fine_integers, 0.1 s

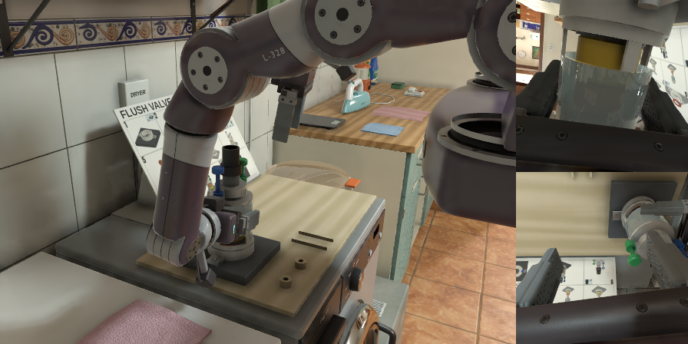R 425 -115 1114, 17 3 -99, -20 98 0, 94. L 491 -16 956, 13 -96 -25, 99 13 0, 84. Base. Camera 86 666 1339, 43 -83 -35, -89 -46 2
42481,-11546,111447,-2946,29545,259,9396,49084,-1589,95614,12801,14653,-9947,8441,0,0,0

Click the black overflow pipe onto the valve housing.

42259,-11929,111280,-2860,29624,180,9396,49059,-1666,95352,12861,14645,-9905,7501,4,9,-1
